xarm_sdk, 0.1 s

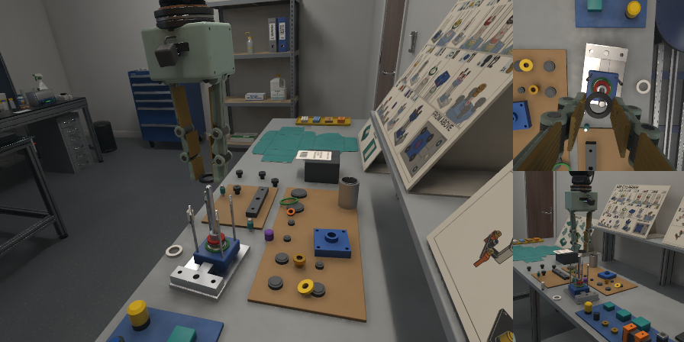R 648 142 1031, 1 -2 -100, -89 46 -2, 37. Camera 707 -368 1248, 6 91 -42, 99 -9 -5
arm.set_servo_cartesian([647.6, 141.8, 1030.8, -178.9, -0.5, -117.5])
arm.set_gripper_position(180)

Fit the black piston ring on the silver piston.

arm.set_servo_cartesian([643.4, 147.8, 1025.8, -179.8, 0.0, -116.7])
arm.set_gripper_position(134)
